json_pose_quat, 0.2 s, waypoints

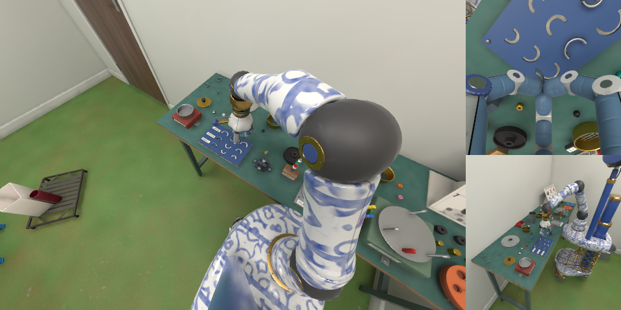R 322 387 89, 0 0 -100, 96 28 0, 2, tips 0 -10 133, 7 5 133, -7 4 133. Base. Camera -6 187 626, 40 28 -87, 58 -82 0
{"arm": {"position": [0.322, 0.387, 0.089], "rotation": [0.001, -0.601, -0.800, -0.001], "gripper": 0.002, "thumb": [0.000, -0.010, 0.133], "index": [0.007, 0.005, 0.133], "middle": [-0.007, 0.004, 0.133]}, "base": [0.000, 0.000, 0.000]}

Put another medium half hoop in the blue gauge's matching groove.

{"arm": {"position": [0.322, 0.389, 0.089], "rotation": [0.000, -0.601, -0.800, 0.000], "gripper": 0.000, "thumb": [0.000, -0.005, 0.129], "index": [0.005, 0.002, 0.131], "middle": [-0.006, 0.000, 0.131]}, "base": [0.001, -0.008, 0.000]}
